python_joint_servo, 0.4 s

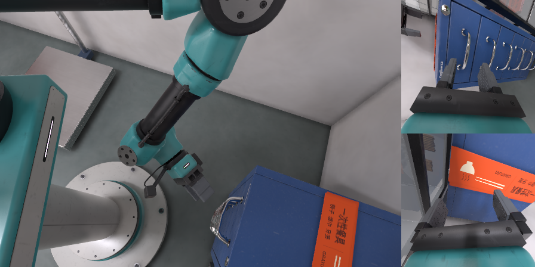R joints -2 64 89 -37 34 30, 706 -203 699, 0 0 -100, -7 100 0, 94. L joints 7 86 131 -40 -83 56, 434 40 576, 60 -72 -34, -35 15 -92, 46. Camera 430 -31 1189, 1 36 -93, 100 -3 -1
right.servo_j([-0.030, 1.110, 1.545, -0.653, 0.600, 0.525])
right.gripper.move(0.094)
left.servo_j([0.129, 1.508, 2.293, -0.693, -1.440, 0.979])
left.gripper.move(0.046)

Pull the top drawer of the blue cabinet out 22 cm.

left.servo_j([0.026, 1.547, 2.187, -0.633, -1.420, 1.071])
